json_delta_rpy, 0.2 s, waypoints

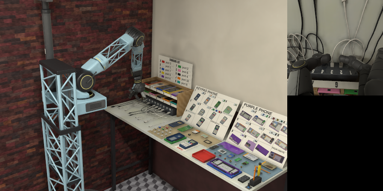R 742 302 55, 17 -2 -98, -1 100 -2, 21, tips 0 -24 158, 30 125 157, 0 20 160, -30 124 157. Camera -784 -1840 1063, 55 76 -34, 81 -58 1

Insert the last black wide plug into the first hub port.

{"arm": {"position": {"x": -59.1, "y": 12.3, "z": 11.7}, "rotation": {"roll": -1.6, "pitch": 1.4, "yaw": -18.8}, "grip": 0.13, "thumb": {"thumb_x": 0.0, "thumb_y": 0.2, "thumb_z": 0.2}, "index": {"index_x": 0.0, "index_y": 0.3, "index_z": -0.3}, "ring": {"ring_x": 0.0, "ring_y": 0.7, "ring_z": 0.2}}}
